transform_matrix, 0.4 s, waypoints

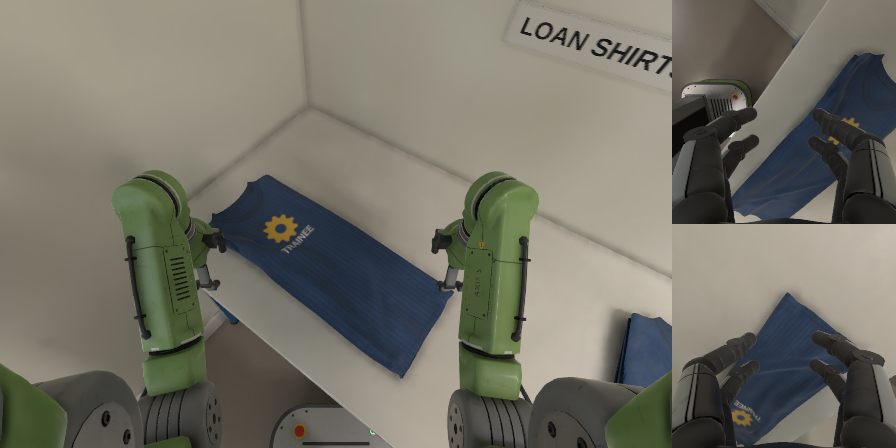R 418 -234 171, 11 0 -99, -99 0 -11, 60, tips 19 -38 147, 18 38 147, -18 39 147, -18 -39 147. L 420 271 170, 11 0 -99, 99 -1 11, 61, tips 19 39 147, 18 -38 147, -18 -38 147, -18 38 147. Base. Head 0 56. Camera 103 3 790, 56 0 -83, 0 -100 0
right matrix: 0.000 -0.994 0.108 0.418 -1.000 0.001 0.001 -0.234 -0.001 -0.108 -0.994 0.171; gripper: 0.060; thumb: 0.019 -0.038 0.147; index: 0.018 0.038 0.147; middle: -0.018 0.039 0.147; ring: -0.018 -0.039 0.147
left matrix: 0.005 0.994 0.107 0.420 1.000 -0.005 0.002 0.271 0.003 0.107 -0.994 0.170; gripper: 0.061; thumb: 0.019 0.039 0.147; index: 0.018 -0.038 0.147; middle: -0.018 -0.038 0.147; ring: -0.018 0.038 0.147
base: 0.000 0.000 0.000
head: 0.001 0.970

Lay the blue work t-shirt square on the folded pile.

right matrix: 0.386 -0.921 0.047 0.517 -0.921 -0.382 0.077 -0.115 -0.053 -0.073 -0.996 0.152; gripper: 0.061; index: 0.018 0.039 0.147
left matrix: -0.377 0.922 0.089 0.419 0.925 0.379 -0.013 0.169 -0.046 0.078 -0.996 0.152; index: 0.018 -0.039 0.147; middle: -0.018 -0.039 0.147; ring: -0.018 0.039 0.147
head: -0.001 0.970
